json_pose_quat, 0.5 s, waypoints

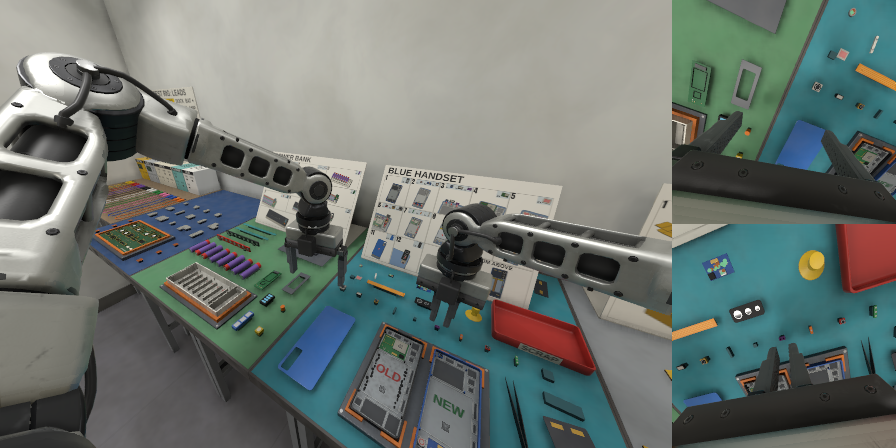R 499 22 48, 0 0 -100, -9 -100 0, 15. L 449 289 85, 0 0 -100, 15 -99 0, 110. Base. Camera 119 46 421, 77 45 -46, 50 -87 0
{"right": {"position": [0.499, 0.022, 0.048], "rotation": [0.001, -0.999, 0.046, 0.002], "gripper": 0.015}, "left": {"position": [0.449, 0.289, 0.085], "rotation": [0.000, 0.997, 0.077, -0.001], "gripper": 0.110}, "base": [0.000, 0.000, 0.000]}

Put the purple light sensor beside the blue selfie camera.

{"right": {"position": [0.501, 0.023, 0.040], "rotation": [0.001, -1.000, 0.006, 0.002]}, "left": {"position": [0.448, 0.290, 0.085]}}
